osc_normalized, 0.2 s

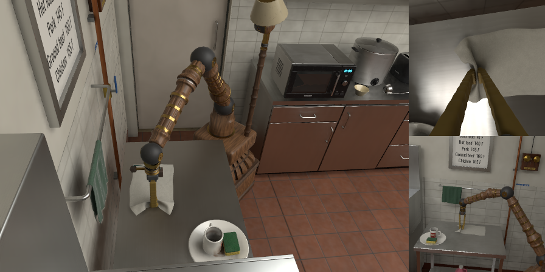R 949 227 22, 0 0 -100, -70 -72 0, 2. Camera 1641 967 1273, -64 -44 -63, -61 79 7

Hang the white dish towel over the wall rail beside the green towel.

[0.000, 0.000, 0.000, 0.000, 0.000, 0.000, 0.93]
